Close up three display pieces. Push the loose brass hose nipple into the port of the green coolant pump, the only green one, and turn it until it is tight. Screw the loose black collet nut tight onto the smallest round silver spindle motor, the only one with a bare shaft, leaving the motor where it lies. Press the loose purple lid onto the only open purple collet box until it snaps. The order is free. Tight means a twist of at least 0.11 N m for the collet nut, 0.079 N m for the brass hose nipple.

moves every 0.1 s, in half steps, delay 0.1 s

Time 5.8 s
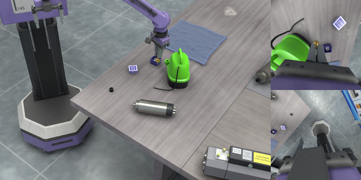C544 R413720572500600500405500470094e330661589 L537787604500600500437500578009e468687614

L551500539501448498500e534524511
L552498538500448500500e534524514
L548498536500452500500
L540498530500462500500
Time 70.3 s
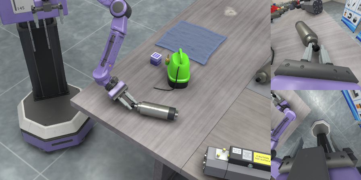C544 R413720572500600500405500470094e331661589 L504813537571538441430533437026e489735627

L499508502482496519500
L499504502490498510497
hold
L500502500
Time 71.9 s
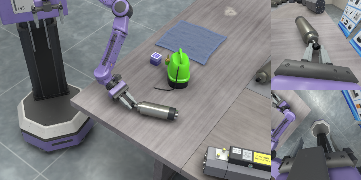C544 R413720572500600500405500470094e331661589 L504814538569539439429519433032e490736629

L500498500500500500500
L501496498506502495500
L502492497515504486500
L503492495523506477500
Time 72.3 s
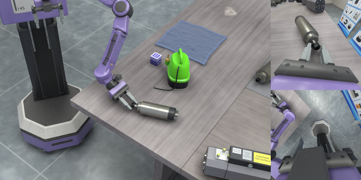C544 R413720572500600500405500470094e331661589 L504814538569539439428521433032e490735628

L503490495529510472500
L503490492530512470500
L503488492533512469500
L501490491532514471500
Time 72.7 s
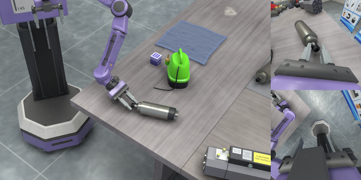C544 R413720572500600500405500470094e331661589 L505812537571538441430541442032e488733625

L500490490534514472500
L500494490536514476500
L498494489541510479500
L500496490537506484500
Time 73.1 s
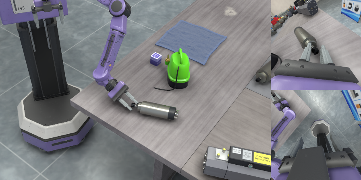C544 R413720572500600500405500470094e331661589 L505811535572538442434561457032e486731622

L497498493526502491500
hold
hold
hold
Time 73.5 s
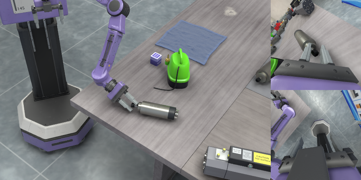C544 R413720572500600500405500470094e331661589 L505810534574542447437570467032e485729621

hold
L500500500500498500497
L499500502
L499502502500498500497
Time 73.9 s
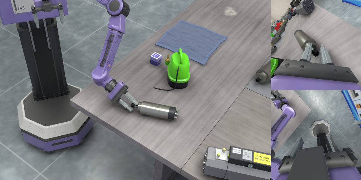C544 R413720572500600500405500470094e331661589 L505810534574542447437570467029e484729620

L502504501499498502500
L503508502488500504500
L505512503476500510500
L505514506468498515500
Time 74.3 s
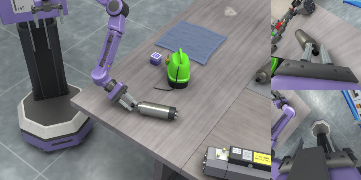C544 R412720572500600500405500470094e331661589 L505810534574540446437568463028e485730621

L505516506466494518500
L505516506468492522500
L505514506471490524497
L504512505473490525500
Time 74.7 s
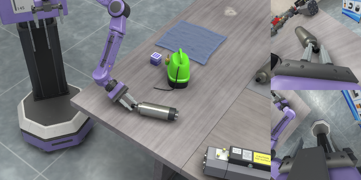C544 R413720572500600500405500470094e331661589 L505812535573537442432553449026e486733623

L504510505473490525500
L504510505473490525500
L504510505474492528497
L502510504474494528500e516514526
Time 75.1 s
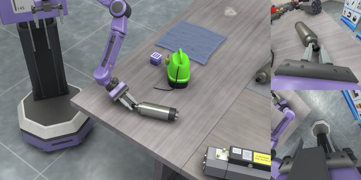C544 R413720572500600500405500470094e331661589 L505813536571537440430536439025e488734626

L501510506476494527500e516514526
L496508509482492519500
L490504515489490512500
L485504519497490505500
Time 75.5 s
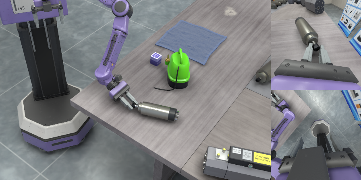C544 R413720572500600500405500470094e331661589 L505813537569538439429520432025e490736629

L482502519501490503500
L485500514502492501500
L490500508502496501497
hold
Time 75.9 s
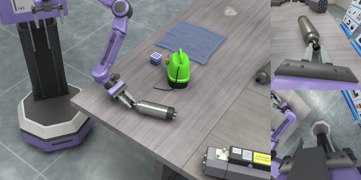C544 R413720572500600500405500470094e331661589 L503813540572539442432520429024e489736628

L499500502
hold
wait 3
L500500500500500500509
L500500500501500498500
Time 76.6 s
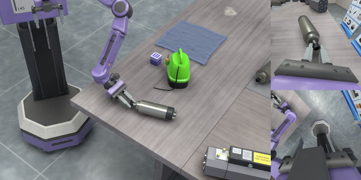C544 R413720572500600500405500470094e330661589 L503813540572539442432520429023e489736628

L501498498513506492500
L502494497523512484500
L503492495534516479500
L503492495537518477500
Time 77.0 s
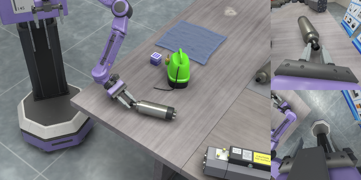C544 R413720572500600500405500470094e331661589 L503813540572540443431528433032e489734627

L502490494537520477500
L501492496539520478500
L500492493538520480500
L498494492540520481500
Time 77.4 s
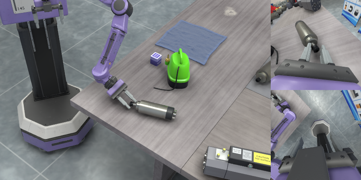C544 R413720572500600500405500470094e331661589 L503812539571543444430549449032e489731626

L498494492538520483500
L497496491539520486500
L496496492540520488500
L497498491538520490500
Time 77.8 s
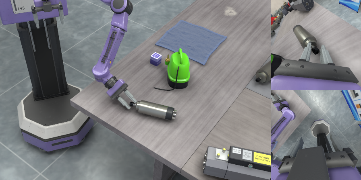C544 R413720572500600500405500470094e331661589 L503811537569548446430565469032e488727624

L497498493527514492500
L498500496515508496500
hold
L500500500
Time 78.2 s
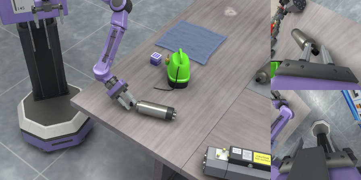C544 R413720572500600500405500470094e331661589 L503811536567553448431571484032e488726623

hold
hold
L498500499500500500496
hold
L497500501500500500496
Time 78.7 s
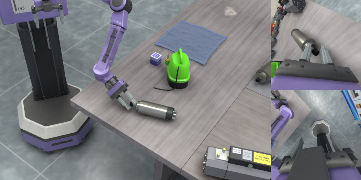C544 R413720572500600500405500470094e331661589 L503811536567553448431571485029e488725623

hold
L500502500502500501496
hold
L501502498502500501496
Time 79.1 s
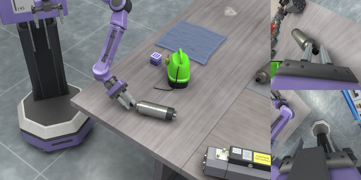C544 R413720572500600500405500470094e331661589 L502810536567553449432571485027e488725623

hold
hold
L503504499499502502496
hold
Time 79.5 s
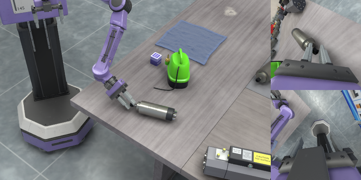C544 R413720572500600500405500470094e331661589 L502810536567553449432572485025e487725623

hold
hold
L502506501494500505500
L503508502486500510500
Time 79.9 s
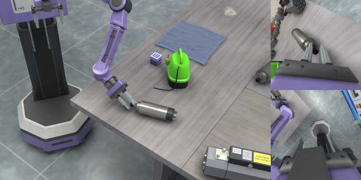C544 R413720572500600500405500470094e331661589 L502810536567553448432571485025e488725623

L505512503478498514500
L507514505475498515500
L509518504474498516500
L509522504474498516500
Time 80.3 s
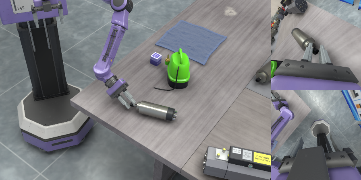C544 R412720572500600500405500470094e331661589 L502810537565549442428565476025e490727626

L509524504476498517500
L508524503479498517500
L508520503485498511500
hold
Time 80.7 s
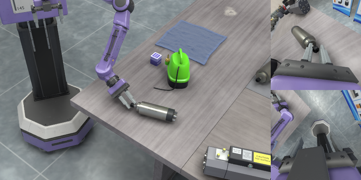C544 R412720572500600500405500470094e331661589 L503811537562546437425557467025e491729629

L504514501
L504512501502500504500
hold
hold
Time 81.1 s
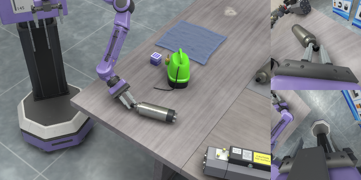C544 R412720572500600500405500470094e331661589 L503812537562544435424554464025e492730629

hold
L503514502494500508500
L505516503487498513500
L504516505481498516500
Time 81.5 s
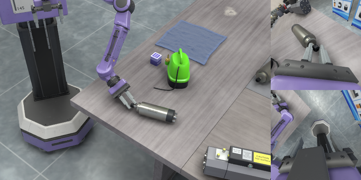C544 R412720572500600500405500470094e331661589 L503812537561544434423551462025e492730630

L504518505480498518500
L504518505479498520500
L504518505479500520500
L502518504479500520500
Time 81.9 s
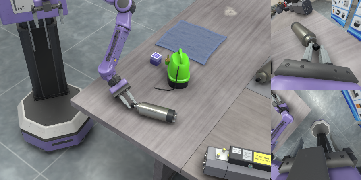C544 R412720572500600500405500470094e331661589 L503813538558540429419538455025e493733633

L502516504480500518500
L501516503485500514500
hold
hold
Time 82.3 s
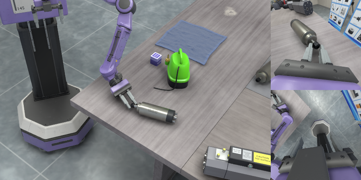C544 R413720572500600500405500470094e331661589 L503814538555537425417527452025e494735635

hold
L502508501
hold
L502506501502500501510
L500502500502500501507
L501498498508500496500
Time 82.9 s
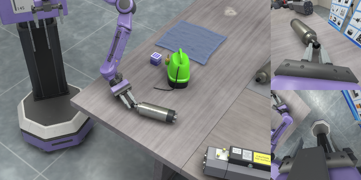C544 R413720572500600500405500470094e331661589 L503814538555537425417527452026e494735635

L502492494517500485500
L502488489529500476500
L503484488535500470500
L502484487536500469500e484484470
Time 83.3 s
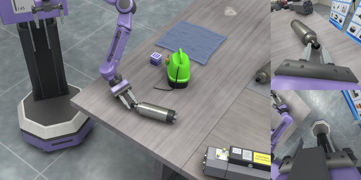C544 R413720572500600500405500470094e331661589 L504813538558540429419538455032e493732632

L502486487536502469500
L500490486536502469500
L500492486538504470500
L497494486532504474500
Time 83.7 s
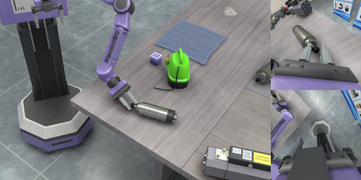C544 R413720572500600500405500470094e331661589 L504811536564542436426557464032e491731629

hold
hold
L500498500
hold
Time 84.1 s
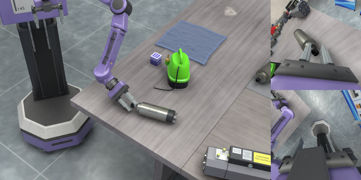C544 R413720572500600500405500470094e331661589 L504810534568544441433569474032e488729624

hold
L500500500500500500497
L500500500500500500496
hold
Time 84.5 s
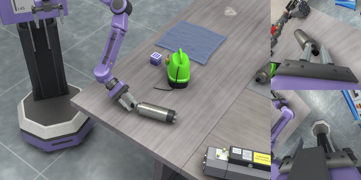C544 R413720572500600500405500470094e331661589 L504810534568544441433569474029e488729624

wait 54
L503502499
hold
hold
hold
hold
hold
hold
hold
hold
hold
hold
hold
hold
hold
